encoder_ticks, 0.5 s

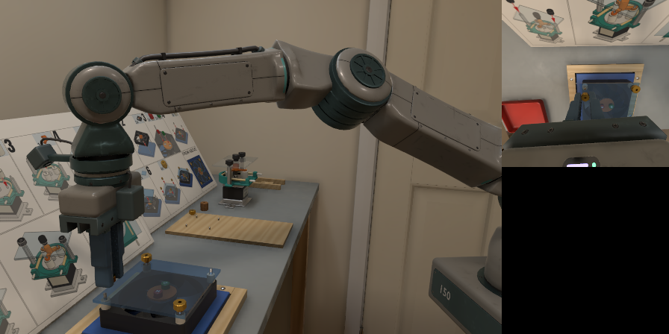R joints 6 60 42 45 -35 84 -142, 736 98 94, 0 0 -100, -28 -96 0, 15. Torso joints 404. Base. Camera 609 585 341, -10 -97 -22, -100 10 2
2121,2727,2521,2563,1652,3006,436,15,404,0,0,2048

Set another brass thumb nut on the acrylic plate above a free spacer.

2113,2742,2517,2540,1648,3011,427,0,404,0,0,2048
